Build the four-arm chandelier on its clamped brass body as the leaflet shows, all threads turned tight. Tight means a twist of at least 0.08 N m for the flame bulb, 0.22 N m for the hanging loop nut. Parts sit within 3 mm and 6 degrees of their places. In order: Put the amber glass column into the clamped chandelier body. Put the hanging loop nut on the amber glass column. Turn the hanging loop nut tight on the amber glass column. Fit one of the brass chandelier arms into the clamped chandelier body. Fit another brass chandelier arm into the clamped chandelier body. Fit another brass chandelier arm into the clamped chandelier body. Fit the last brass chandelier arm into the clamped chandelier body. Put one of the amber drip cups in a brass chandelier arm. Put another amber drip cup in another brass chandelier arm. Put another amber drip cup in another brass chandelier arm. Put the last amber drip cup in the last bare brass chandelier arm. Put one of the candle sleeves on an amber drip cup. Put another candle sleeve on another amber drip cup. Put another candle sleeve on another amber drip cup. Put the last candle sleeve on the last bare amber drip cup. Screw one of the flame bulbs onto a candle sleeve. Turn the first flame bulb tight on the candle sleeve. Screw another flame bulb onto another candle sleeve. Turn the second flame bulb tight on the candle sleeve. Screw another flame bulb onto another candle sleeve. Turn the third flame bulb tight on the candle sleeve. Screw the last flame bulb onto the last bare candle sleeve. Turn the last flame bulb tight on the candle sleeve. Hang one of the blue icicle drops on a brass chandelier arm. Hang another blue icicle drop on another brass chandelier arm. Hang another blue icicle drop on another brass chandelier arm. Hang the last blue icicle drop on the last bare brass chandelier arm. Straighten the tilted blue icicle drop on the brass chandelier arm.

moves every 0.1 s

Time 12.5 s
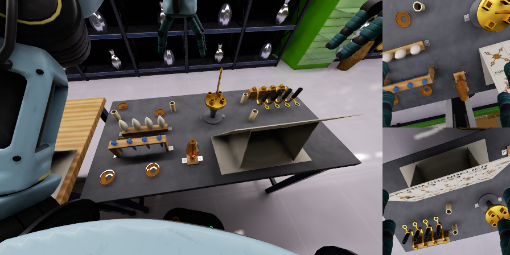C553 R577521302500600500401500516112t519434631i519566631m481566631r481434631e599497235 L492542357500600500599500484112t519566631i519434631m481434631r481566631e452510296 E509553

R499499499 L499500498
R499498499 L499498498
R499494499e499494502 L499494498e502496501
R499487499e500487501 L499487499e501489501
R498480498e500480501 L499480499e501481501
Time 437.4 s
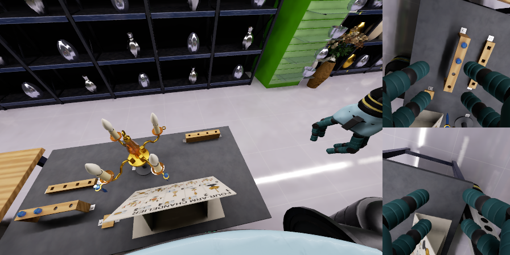C550 R605584302500600500543500410033t518475631i519524631m481524631r481476631e623543229 L325586247500600500458500591034t518525631i519475631m481475631r481524631e378541193 E490550

B504500500
B515500501
B529500501
B538500502
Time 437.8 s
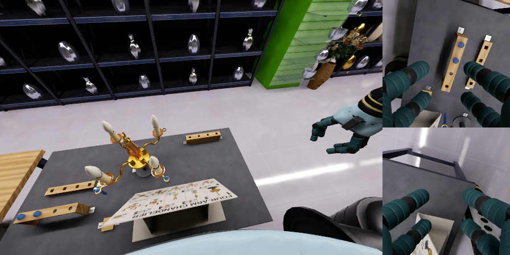C550 R605583303500600501543501410033t518475631i519524631m481524631r481476631e623543232 L325586248500600501458499591034t518525631i519475631m481475631r481524631e378541197 E490550

B541499502
B535499502
B523500501
hold
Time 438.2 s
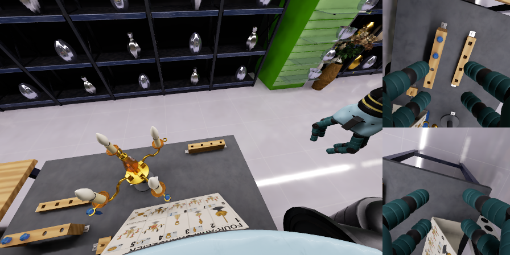C551 R605584301500600499543499410033t518475631i519524631m481524631r481476631e624543225 L325586246500600499459501591034t518525631i519475631m481475631r481524631e379541190 E490550

hold
hold
hold
hold
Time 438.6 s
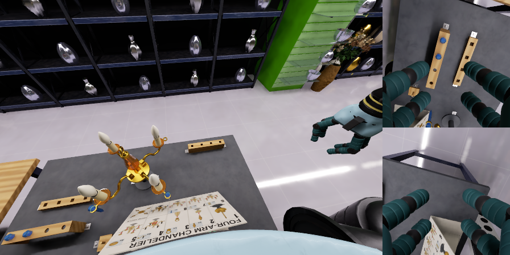C550 R605583302500600501543501410033t518475631i519524631m481524631r481476631e623543231 L325586248500600501458499591034t518525631i519475631m481475631r481524631e378541195 E490550

hold
hold
hold
hold
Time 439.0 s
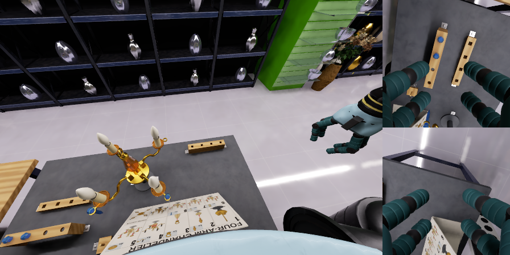C550 R605584302500600500543500410033t518475631i519524631m481524631r481476631e623543229 L325586247500600500458500591034t518525631i519475631m481475631r481524631e378541193 E490550

hold
hold
hold
L501513500500504500500
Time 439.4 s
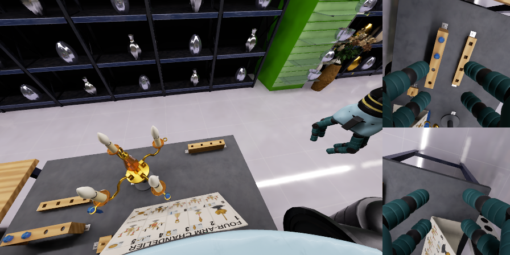C550 R605584302500600500543500410033t518475631i519524631m481524631r481476631e623543229 L325586247500600500458500591034t518525631i519475631m481475631r481524631e378541194 E490550

L501528499500510500500
L501544498500518500500
L500553498500525500500
L500558498500531500500
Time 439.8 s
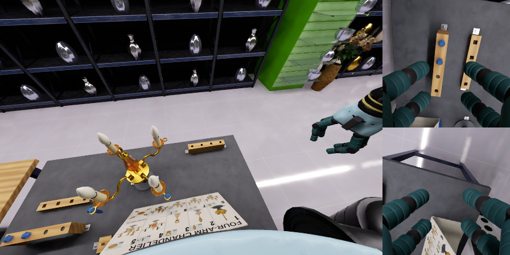C550 R605584302500600500543500410033t518475631i519524631m481524631r481476631e623543229 L325600247500600499476501597034t518525631i519475631m481475631r481524631e378542193 E490550

L500559499501535500500
L501560499501537500500
L501560498501536501500e495512508
L501559498501533501500
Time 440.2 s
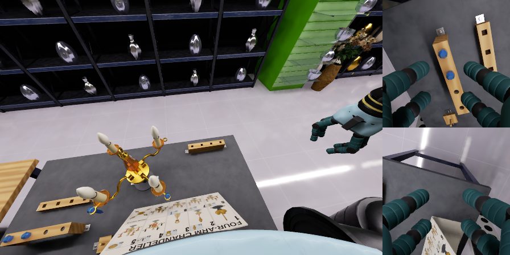C550 R605584302500600500543500410033t518475631i519524631m481524631r481476631e623543229 L325622247501600500520500598034t518525631i519475631m481475631r481524631e377544196 E490550

L501556498501529501500
L500546498500522501500
L500535498500515501500
L501520499500508501500
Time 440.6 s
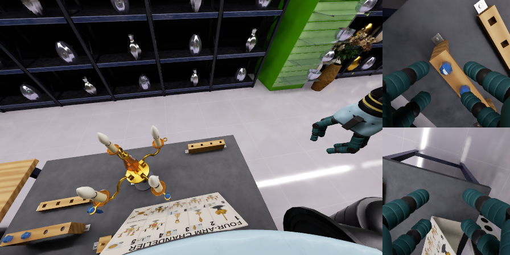C550 R605583302500600500543500410033t518475631i519524631m481524631r481476631e623543229 L325639246500600500548500588034t518525631i519475631m481475631r481524631e375548201 E490550

hold
hold
hold
hold
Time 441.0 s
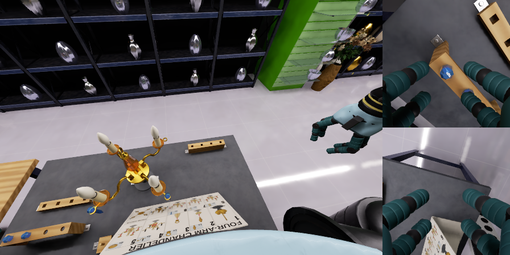C550 R605583302500600500543500410033t518475631i519524631m481524631r481476631e623543229 L325641246500600500551500586034t518525631i519475631m481475631r481524631e374549201 E490550

L499511501t500499500
L499523501t500496499i500505499m500505499r500495499
L499531501t500498500i500502500m500502500r500498500
L499532501t500497499i500505499m500505499r500496499
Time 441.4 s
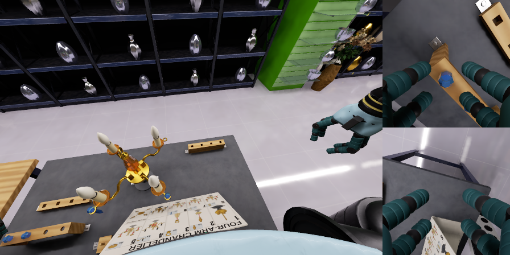C550 R605583302500600500543500410033t518475631i519524631m481524631r481476631e623543229 L325648247500600500551500586029t518523631i519478630m481477630r481522630e373551205 E490550

L500526500t500501500i500499500m500499500r500501500
L500519499t500500501i500499501m500499501r500501501
L501510499t500501501m500499501
hold
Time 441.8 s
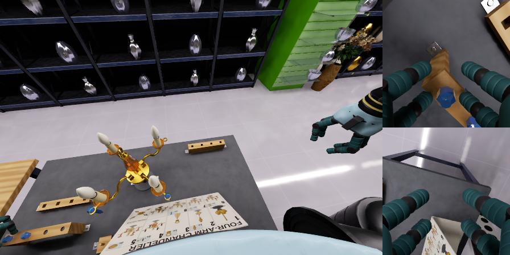C550 R605583302500600500543500410033t518475631i519524631m481524631r481476631e623543229 L324656247500600500551500586029t518523631i519477631m481477631r481523631e372554210 E490550

L501501499
hold
hold
Lt500494500i500506500m500505500r500494500
hold
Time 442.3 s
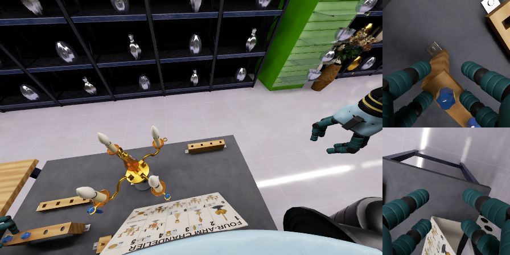C550 R605583302500600500543500410033t518475631i519524631m481524631r481476631e623543229 L324656247500600500551500586028t518522631i519478631m481478631r481522631e372554210 E490550

Lt500494500i500506500m500505500r500494500
Lt500495500i500505500m500505500r500495500
Lt500497498i500505498m500505498r500495498
Lt500495497i500508496m500509496r500490496
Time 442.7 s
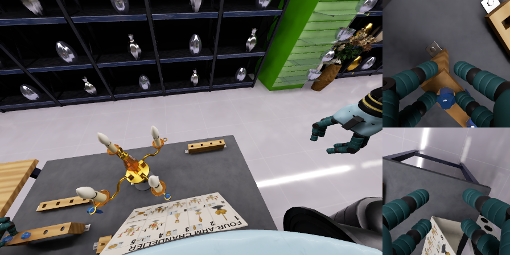C550 R605583302500600500543500410033t518475631i519524631m481524631r481476631e623543229 L324656247500600500551500586014t518514631i519485631m481482631r481517632e372554210 E490550

L500498499t500499500i500501500m500504500r500496500
L500488500t500501501m500504500r500496500
L500476500m500505500
L501466500r500495499
